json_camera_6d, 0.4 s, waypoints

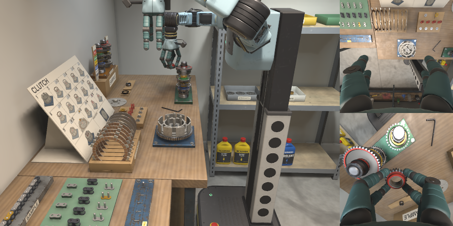R 4 -242 1465, 0 91 42, -62 33 -71, 25, tips 20 -20 129, 19 21 130, -19 20 130, -19 -21 130. L -46 -221 896, 1 91 42, 5 -42 91, 112, tips 19 66 131, 19 -66 131, -19 -66 131, -19 66 131. Base. Camera 561, 0 -91 -42
{"right": {"position": [0.004, -0.242, 1.465], "rotation": [0.786, 0.262, -0.559, -0.618, 0.333, -0.713], "gripper": 0.025, "thumb": [0.020, -0.020, 0.129], "index": [0.019, 0.021, 0.130], "middle": [-0.019, 0.020, 0.130], "ring": [-0.019, -0.021, 0.130]}, "left": {"position": [-0.046, -0.221, 0.896], "rotation": [-0.999, -0.014, 0.046, 0.047, -0.419, 0.907], "gripper": 0.112, "thumb": [0.019, 0.066, 0.131], "index": [0.019, -0.066, 0.131], "middle": [-0.019, -0.066, 0.131], "ring": [-0.019, 0.066, 0.131]}, "base": [0.000, 0.000, 0.000]}

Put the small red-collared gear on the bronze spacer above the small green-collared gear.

{"right": {"position": [0.038, -0.254, 1.428], "rotation": [0.392, 0.389, -0.834, -0.920, 0.167, -0.355], "gripper": 0.010, "thumb": [0.018, 0.016, 0.107], "index": [0.019, -0.031, 0.084], "middle": [-0.019, -0.030, 0.086], "ring": [-0.019, 0.030, 0.085]}, "left": {"position": [-0.046, -0.221, 0.896], "rotation": [-0.999, -0.015, 0.045, 0.047, -0.419, 0.907], "gripper": 0.112, "thumb": [0.019, 0.066, 0.131], "index": [0.019, -0.066, 0.131], "middle": [-0.019, -0.066, 0.131], "ring": [-0.019, 0.066, 0.131]}, "base": [0.000, 0.000, 0.000]}
